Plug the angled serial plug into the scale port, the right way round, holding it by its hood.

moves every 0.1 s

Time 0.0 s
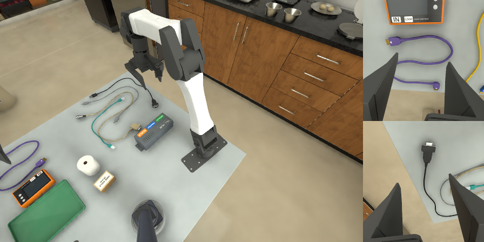C555 R471634387500600499422499437075 L357636294501600500423501436075

R500500500500500500478
R496502492502498501500
R489504480504495502500
R481510463506490503500
R472513446507485504500
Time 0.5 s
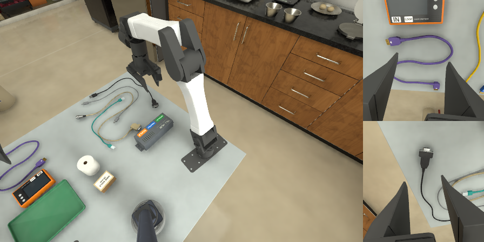C555 R470637382501600498425500434053 L357636294501600500423501436075

R464515437509482507500
R460517435509481509500
R461519438509482509500
R463520444508484509500
R467517453508487509500
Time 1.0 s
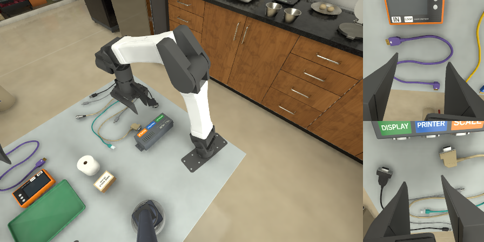C555 R459643359496600503444500417053 L357636294501600500423501436075

R472513463507490508500
R479508475506494508500
hold
hold
R495498500503501504500
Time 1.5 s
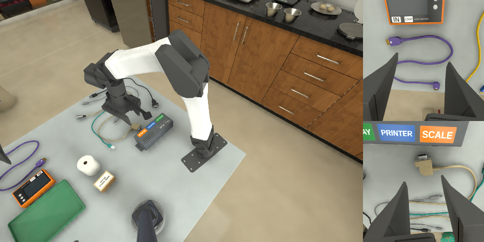C555 R454647350490599506451500413053 L357636294501600500423501436075

R497497501
R500508500501502501500
R505525498499505499500
R507538497498506498500
R508545497498506498500
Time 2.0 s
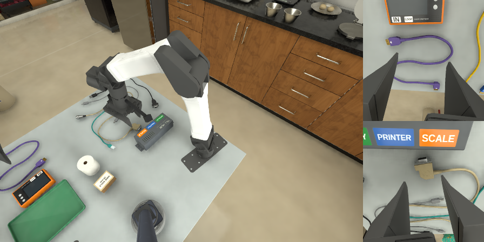C555 R455651350491599506449501414053 L357636294501600500423501436075

R505543498498505498500
R500537500
R497527501
R496518502500503502500
hold
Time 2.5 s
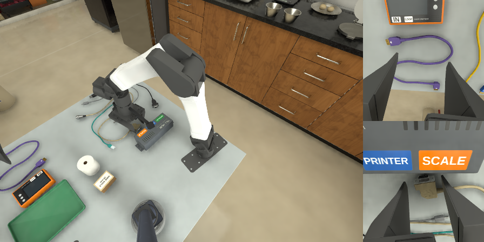C555 R456660349492600505447500415053 L357636294501600500423501436075

hold
R500507501499502500460
R501506500499502499460
R502506500499502499460
R502506500499502499470
hold
R500497500500502500500
R496484499502502501500
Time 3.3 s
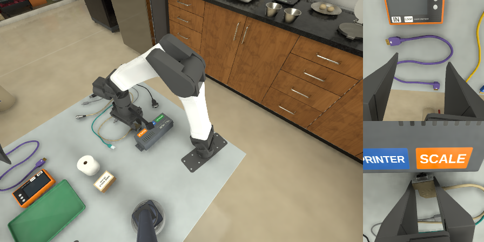C555 R455660350491599506447500415030 L357636294501600500423501436075

R494480497502505501500
R493483494502510499500
R492485493502515500500
R492489490502517502500
R497493489502517502500
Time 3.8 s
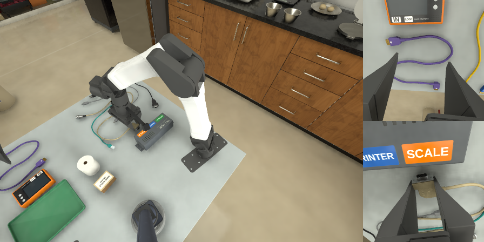C555 R453658348492599507439501421030 L357636294501600500423501436075

R500494489502514503500
R501494491502511503500
hold
hold
hold
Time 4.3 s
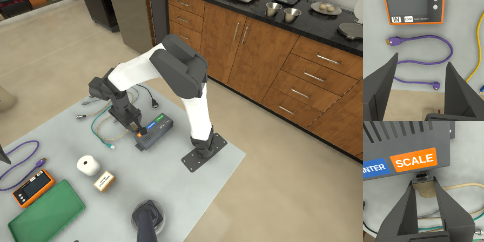C555 R453657345492599508432501427030 L357636294501600500423501436075

hold
R501498497
R502498496
R503498494
R504498494500501502500
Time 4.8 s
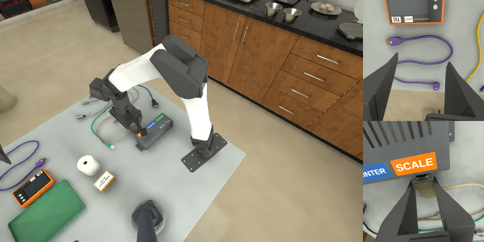C555 R454657345493599508431501428030 L357636294501600500423501436075

R504497494
R504497494
R504497494
R505497493500501501500
R512498489498500498500
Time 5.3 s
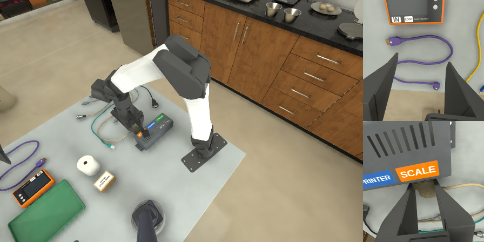C555 R456657343493599508431501428030 L357636294501600500423501436075

R518498485496500494500
R520499485
R520499485
hold
R518499486496500494500
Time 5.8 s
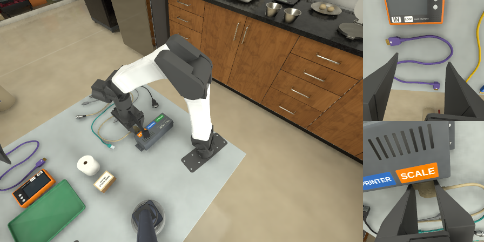C555 R457657343493599508431501428030 L357636294501600500423501436075

R518499484495499494500
R518498473489498494500
R520497461483496494500
R531496453479497490500
R544495446476498484500
R558493442474499478500
R572490438472499471500
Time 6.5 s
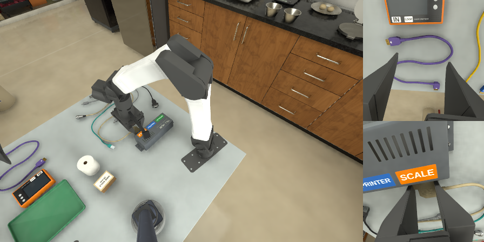C555 R457657342492599507431500428030 L357636294501600500423501436075

R585487434471499465500
R598483430469499458500
R611478426467500452500
R623473422465500446500
R635466418463500440500
R644460415461501435500
R645458415461501434500
R642459416461500436500
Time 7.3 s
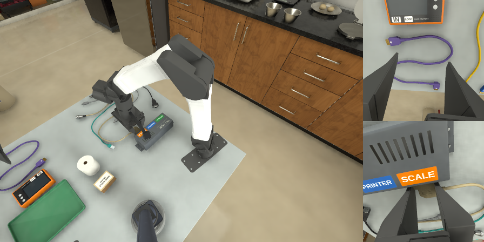C555 R459658341495600506431501427030 L357636294501600500423501436075

R627465425465500442500
R614473432469500449500
R600479440473500455500
R587485449477499462500
R573490457481499469500
R559494465485499475500
R546497473488499481500
R532499481492500487500
R517499490496500494500
R501499499500500500500
R486496508504501507500
R473494516508502512500
R469494520508502512500
R472496521507502510500
R483498513504501506500
R493500506501500501500
R496500504500500500500
R496500503
hold
R496500504
R496500504500500500518
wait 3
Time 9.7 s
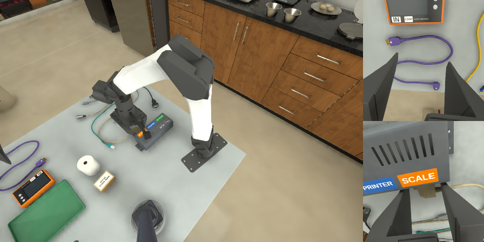C555 R457657342492599508430500428048 L357636294501600500423501436075

R496497504
R496483504500500502500
R495466505500499503500
R495447505
R495433505
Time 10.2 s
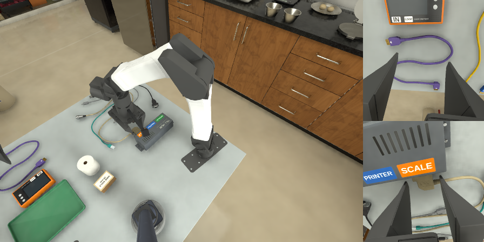C555 R456652343491599508430500428048 L357636294501600500423501436075

R496431504499499501500
R501439503498499498500
R507457500
hold
hold
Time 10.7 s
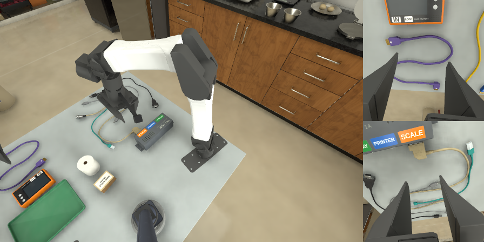C555 R453635345488599509431498428048 L357636294501600500423501436075

hold
hold
hold
hold
hold
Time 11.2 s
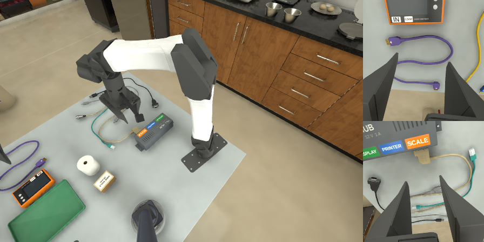C555 R456635344492599507431500428048 L357636294501600500423501436075

hold
hold
hold
hold
hold
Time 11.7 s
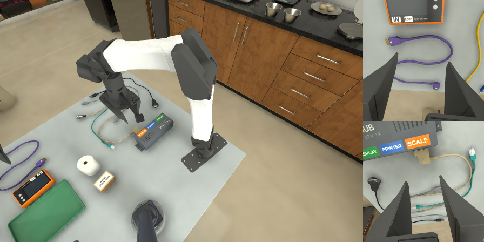C555 R456635344492599507431500428048 L357636294501600500423501436075

done
